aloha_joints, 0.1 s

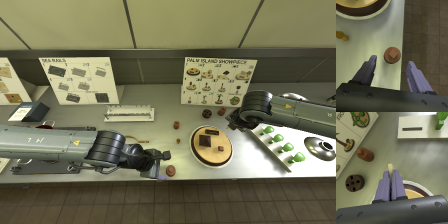R joints 118 49 -125 116 -79 -19 26, 510 -355 113, 37 -34 -86, -77 -63 -9, 7. L joints 106 37 -110 136 -45 0 -88, 305 12 96, -5 -49 -87, -99 10 0, 64. Torso joints 553. Base. Camera 231 -2 635, 56 -1 -83, -2 -100 0
[1.844, 0.642, -1.918, 2.378, -0.779, 0.004, -1.538, 0.68, 2.063, 0.851, -2.175, 2.026, -1.383, -0.323, 0.460, 0.08, 0.553, 0.000, 0.000, 0.000]

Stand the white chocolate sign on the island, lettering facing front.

[1.842, 0.642, -1.919, 2.377, -0.778, 0.002, -1.539, 0.68, 2.111, 0.685, -2.259, 2.007, -1.391, -0.220, 0.739, 0.06, 0.554, 0.000, 0.000, 0.000]
